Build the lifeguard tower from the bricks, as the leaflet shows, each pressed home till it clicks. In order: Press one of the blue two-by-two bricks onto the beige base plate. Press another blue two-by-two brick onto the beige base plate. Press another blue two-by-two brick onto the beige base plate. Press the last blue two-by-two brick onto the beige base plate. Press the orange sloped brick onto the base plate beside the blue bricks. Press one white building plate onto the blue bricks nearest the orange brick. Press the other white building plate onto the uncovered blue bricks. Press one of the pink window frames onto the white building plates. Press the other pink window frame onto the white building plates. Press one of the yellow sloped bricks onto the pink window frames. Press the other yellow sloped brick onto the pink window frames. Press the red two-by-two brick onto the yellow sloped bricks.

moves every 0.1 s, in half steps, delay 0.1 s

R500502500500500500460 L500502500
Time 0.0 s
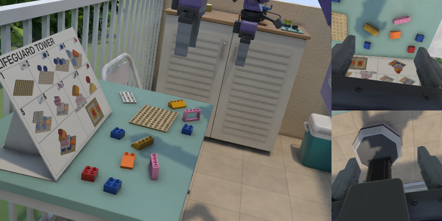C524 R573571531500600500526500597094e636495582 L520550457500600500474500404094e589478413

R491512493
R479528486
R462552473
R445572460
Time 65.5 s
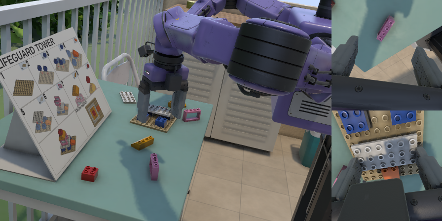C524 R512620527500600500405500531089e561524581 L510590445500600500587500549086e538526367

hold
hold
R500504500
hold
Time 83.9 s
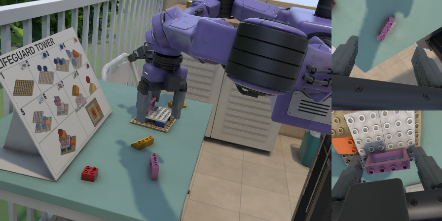C524 R505615521500600500470500405086e558532579 L509590445500600500587500549086e538526366

R500462508 L503536497500466500500
R495438534500506500500 L504546495500446500500
R491428562500512500500e537468539 L504546493500432500500
R487430594500522500500 L504542495500424500500
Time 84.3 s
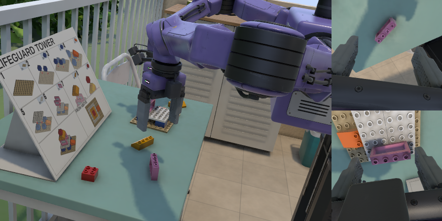C524 R504607525500600500468500405086e561527582 L510596444500600500572499569086e538527366

R485440614500530500500 L504542495500422500500
R484454626501534498500 L503540497500422500500
R482460632501536498500e550488545 L504540495498420499500
R480464632501536498500e545496539 L504540495498420499500
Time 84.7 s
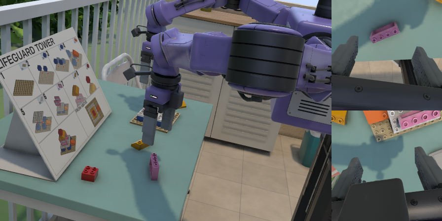C524 R502598542500600500454500411086e567524588 L510602443500600501540499592086e538528366

R481468628500532500500 L502542494498422501500
R484474610500524500500 L503544497499434502500
R489480586 L504544495500448500500e496514501
R494488550 L504534495500468500500
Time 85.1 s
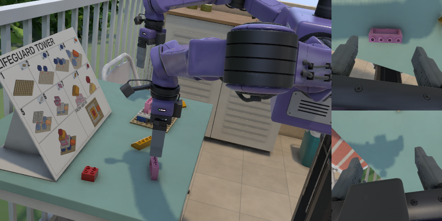C524 R499593562500600500439500421086e574524595 L511609443500600500499500600086e537528367

L501520496
R500500506
hold
hold
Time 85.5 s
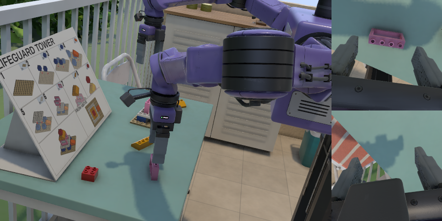C524 R498592567500600500438500421086e576524596 L511612442500600500488500599086e536530367

L502520501
L502538501
L502554501
L500554500
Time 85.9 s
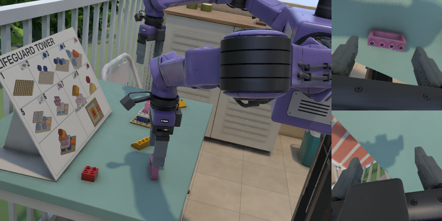C524 R498592567500600500438500421086e576524596 L511615442500600500488500599086e536530368

L500546500
L500534500
L502520501
hold
